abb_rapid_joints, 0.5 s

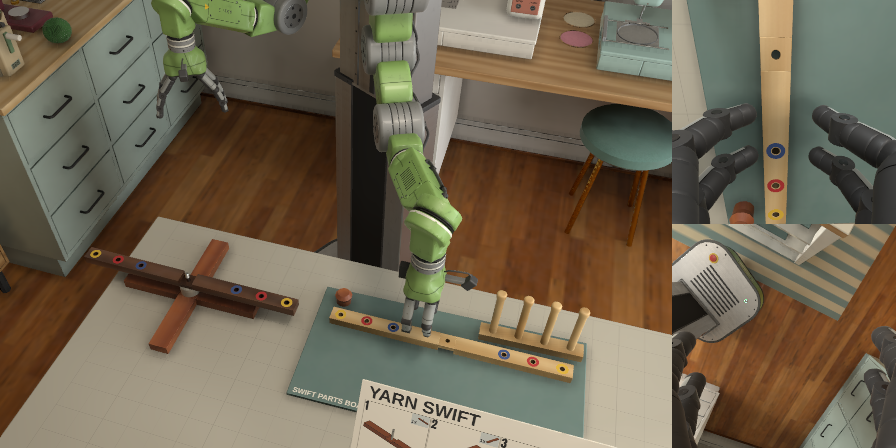R joints -2 -60 89 91 110 162 143, 336 -187 1065, 5 4 -100, 84 -54 2, 126, tips 18 -74 147, 18 74 147, -18 74 147, -18 -74 147. L joints 54 -15 60 58 136 126 -69, 320 529 938, 3 3 -100, 87 49 4, 41, tips 19 28 147, 18 -29 147, -18 -28 146, -18 29 147. Torso joints 822. Base. Camera 968 1012 1991, -47 -52 -71, -74 68 -1
T_ROB_R: MoveAbsJ [-1.6,-59.9,89.1,90.7,109.8,161.7,143.1], vmax, fine, tool0;
T_ROB_R: g_MoveTo 126.1;
T_ROB_R: Set_thumb [18.4,-73.8,146.7];
T_ROB_R: Set_index [18.4,73.6,146.7];
T_ROB_R: Set_middle [-18.4,73.6,146.7];
T_ROB_R: Set_ring [-18.4,-73.6,146.7];
T_ROB_L: MoveAbsJ [54.3,-14.8,59.8,57.8,136.3,125.7,-68.9], vmax, fine, tool0;
T_ROB_L: g_MoveTo 40.8;
T_ROB_L: Set_thumb [18.6,28.3,146.6];
T_ROB_L: Set_index [18.4,-28.5,146.7];
T_ROB_L: Set_middle [-18.4,-28.4,146.3];
T_ROB_L: Set_ring [-18.4,28.7,147.0];
Set_torso [821.5];
Set_base [0.0,0.0,0.0];

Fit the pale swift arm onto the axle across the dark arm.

T_ROB_L: MoveAbsJ [55.1,-13.0,58.3,55.1,135.6,125.7,-69.6], vmax, fine, tool0;
T_ROB_L: g_MoveTo 40.5;
T_ROB_L: Set_thumb [18.6,27.7,146.7];
T_ROB_L: Set_index [18.4,-28.5,146.8];
T_ROB_L: Set_middle [-18.4,-28.6,147.1];
T_ROB_L: Set_ring [-18.4,28.6,147.0];
